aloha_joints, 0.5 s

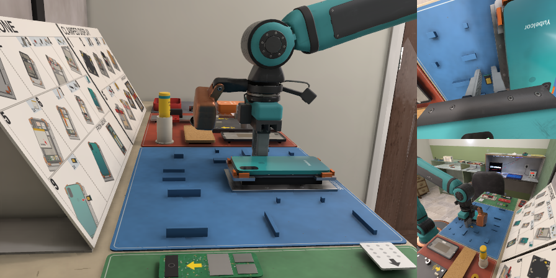R joints -1 -5 114 0 71 0, 588 5 12, 0 0 -100, -2 100 0, 22. Camera 751 679 240, -9 -96 -26, -100 8 3
[-0.010, -0.089, 1.993, -0.002, 1.237, -0.005, 0.20]

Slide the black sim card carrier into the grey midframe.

[-0.009, -0.095, 1.965, -0.002, 1.272, -0.006, 0.13]
